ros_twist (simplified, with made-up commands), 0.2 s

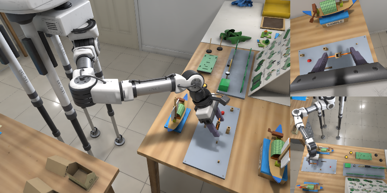R 887 -109 117, 53 -2 -85, -4 -100 0, 71. Base. Camera 874 -643 744, -35 64 -68, 91 41 -8

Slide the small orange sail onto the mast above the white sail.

twist: {linear: {x: -0.127, y: 0.022, z: 0.183}, angular: {x: 0.00, y: 0.00, z: 0.00}}
gripper: {position: 0.061}
cmd_vel: {linear: {x: 0.000, y: 0.000}, angular: {z: 0.00}}
